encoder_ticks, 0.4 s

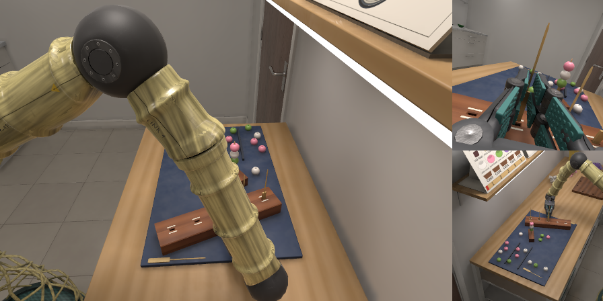R joints 161 55 -75 98 63 -108 17, 326 -767 118, 77 64 0, 64 -77 0, 10. Torso joints 610. Base. Camera -141 -918 647, 77 23 -59, 29 -96 0
3877,2678,1192,3167,2761,821,2247,10,610,0,0,2048

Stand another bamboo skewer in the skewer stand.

3861,2700,1205,3158,2760,828,2234,0,609,0,0,2048
